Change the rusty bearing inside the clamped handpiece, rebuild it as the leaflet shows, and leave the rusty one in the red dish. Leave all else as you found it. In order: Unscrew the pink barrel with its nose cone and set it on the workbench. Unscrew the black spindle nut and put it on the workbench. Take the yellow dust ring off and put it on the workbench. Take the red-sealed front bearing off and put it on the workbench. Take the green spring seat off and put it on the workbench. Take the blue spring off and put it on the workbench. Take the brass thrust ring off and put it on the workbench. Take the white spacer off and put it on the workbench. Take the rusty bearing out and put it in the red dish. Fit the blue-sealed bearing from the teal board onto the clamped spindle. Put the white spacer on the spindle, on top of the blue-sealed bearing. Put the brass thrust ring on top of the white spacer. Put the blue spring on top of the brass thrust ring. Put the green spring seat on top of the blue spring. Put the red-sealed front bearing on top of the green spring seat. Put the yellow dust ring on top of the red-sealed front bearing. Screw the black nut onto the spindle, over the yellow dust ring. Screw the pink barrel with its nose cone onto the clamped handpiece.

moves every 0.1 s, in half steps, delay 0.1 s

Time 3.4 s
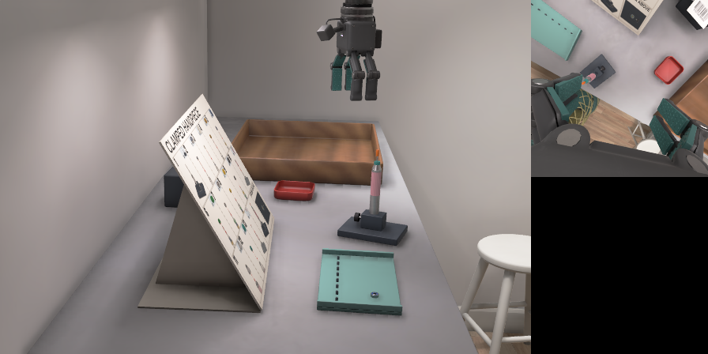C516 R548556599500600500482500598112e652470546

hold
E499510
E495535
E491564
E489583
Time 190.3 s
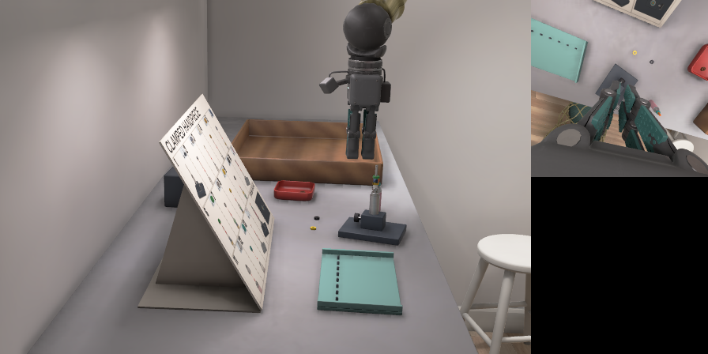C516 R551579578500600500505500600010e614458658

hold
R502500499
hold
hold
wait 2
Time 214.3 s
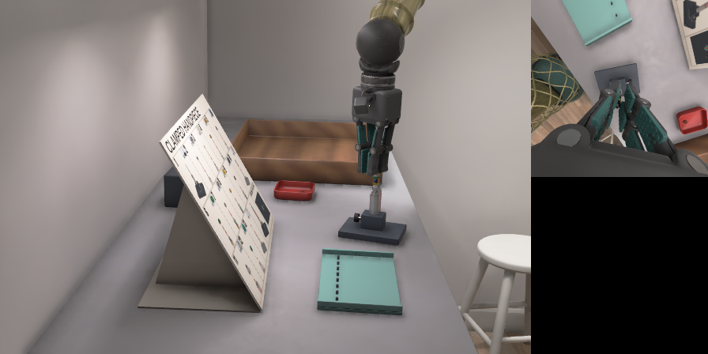C516 R556585576500600500443500582010e611469665

R496500508499610503500
R498500507499608503500e509466482
R502500508501608502500e507468481
R504500507501608502500e507464477
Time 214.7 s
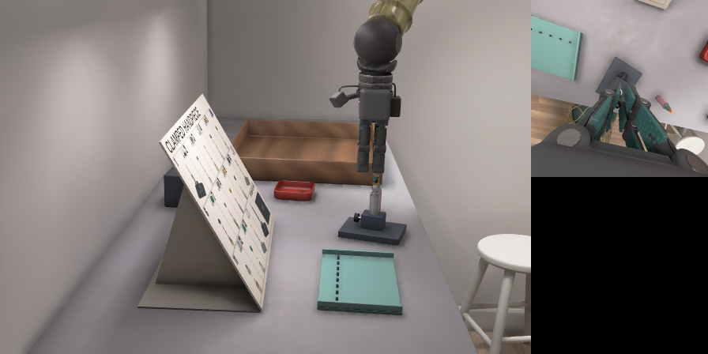C516 R556585578500600500522500598010e613463661

R506500506501608502500e507460468
R508500504501608502500e508456466
R509500501499608503500
R509500501498602501500e507452456
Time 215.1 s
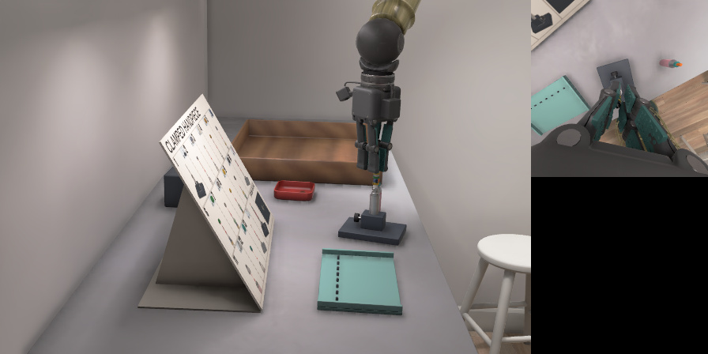C516 R557585580500600501586500551010e615454655

R506500498500564500500e504472472
hold
R499500498
hold
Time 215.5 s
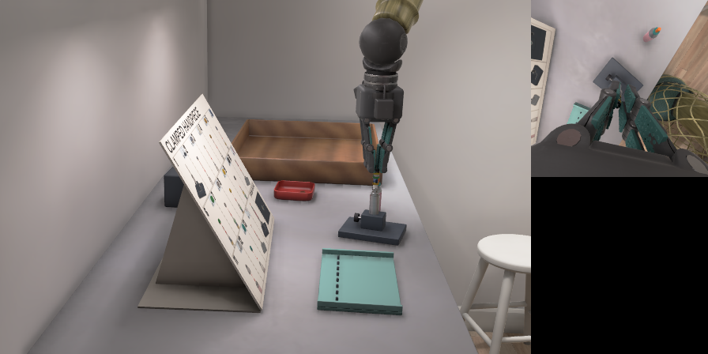C516 R559585580500600501600500505010e616448649

hold
R499500496500500500508
hold
hold
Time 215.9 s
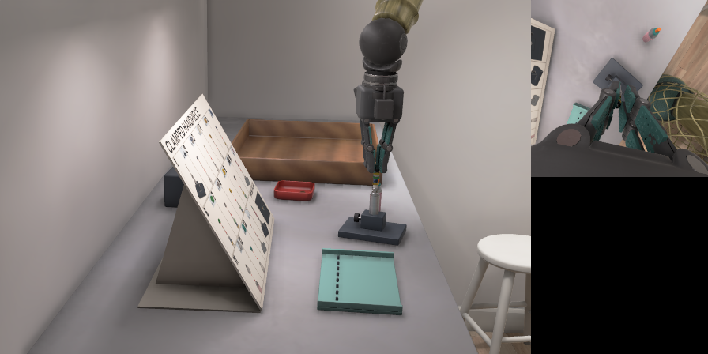C516 R559585580500600501600500505012e616448649

hold
R500498500500492500500
R496498499500456500500e499522523
R491500499500416500500
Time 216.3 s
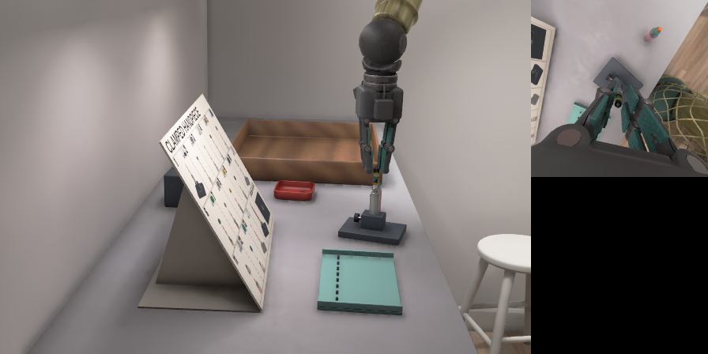C516 R558585580500600501600500507019e616448649

R491502497499396498500e493548544
R491500492499392498500e490550541
R493500492500394500500e491544532
R496500489500394500500e491538526
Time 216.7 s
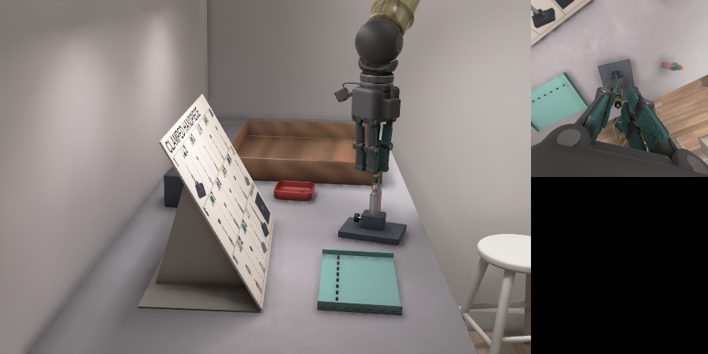C516 R556585579500600500570500571019e614457658

R498500488500394500500e492536521
R501500489500394500500e493532519
R503500489499394498500e493530517
R505500488501392497500e492530515
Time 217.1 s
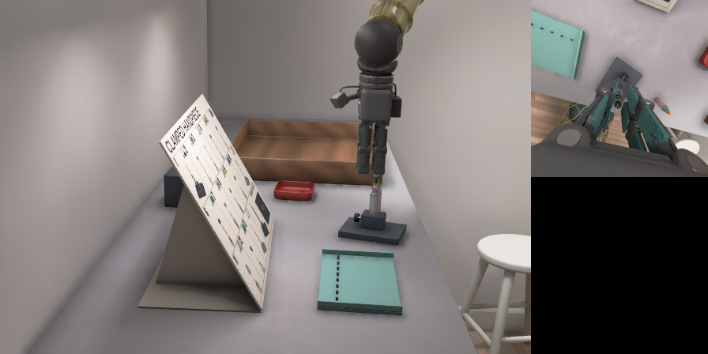C516 R556585577499600500497500600019e613465663

R505500488500392500500e494528514
R507500489500394500500e497526516
R510498493500394500500e499524515
R511500494499394498500e500524515
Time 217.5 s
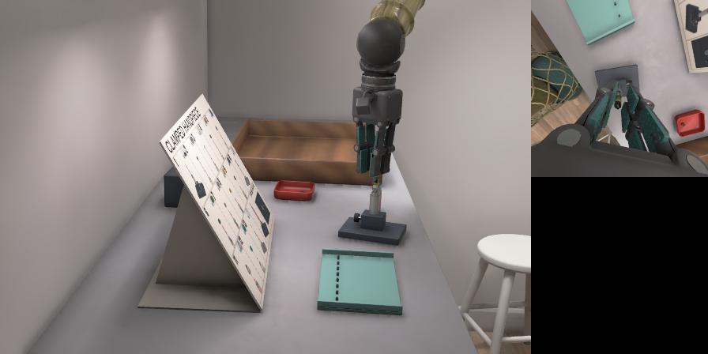C516 R557585575500600500425500566019e611471666

R511500496499394498500e500524515
R512500498500396500500e503524516
R511500501500398500500e503522516
R511500503499398498500e505522517
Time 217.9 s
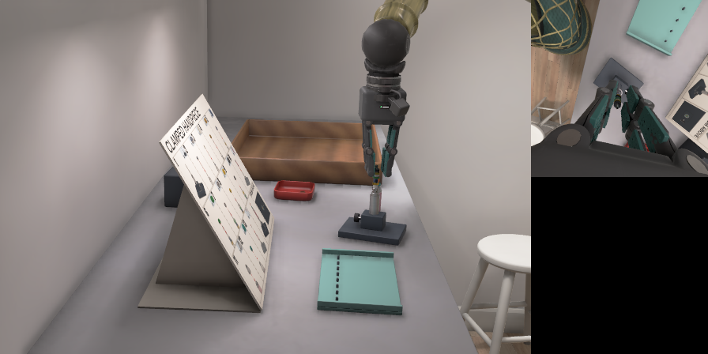C516 R559585574500600500400500491019e612476669

R510500505499398498500e507522517
R508500506500398500500e507522517
R507498508500398500500e507522515
R507500508500400500500e509518516
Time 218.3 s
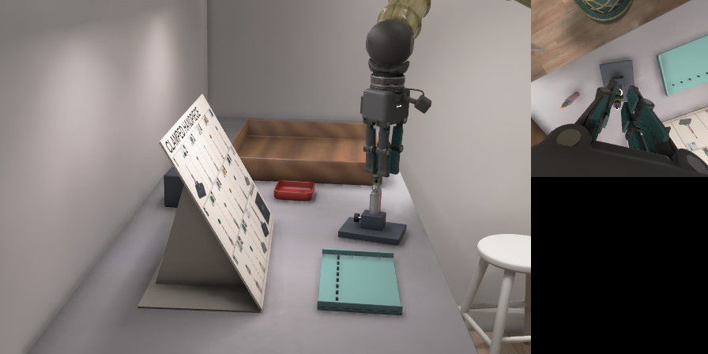C516 R561585575500600500435500424019e613481673

R505500509500402500500e509518514
R502500508502422499488e506514513
R501500504502460499500
R499500498
